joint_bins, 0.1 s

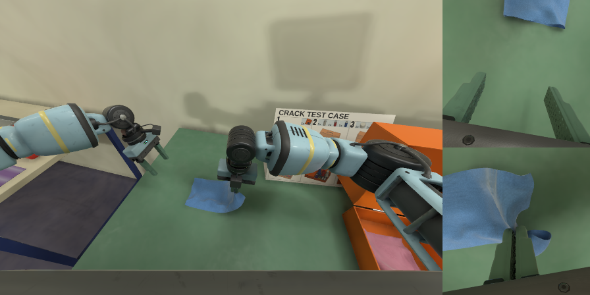R joints 94 22 -86 106 78 -92 93, 414 -46 98, 1 1 -100, -17 -99 -1, 2. L joints 106 49 -99 90 -70 72 111, 506 235 116, -10 -35 -93, -97 26 1, 70. Torso joints 476. Base. Head 0 44. Camera 147 0 550, 72 0 -70, 0 -100 0

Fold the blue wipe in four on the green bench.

129 124 129 126 129 126 129 3 128 128 128 128 128 128 128 161 128 128 128 128 128 128
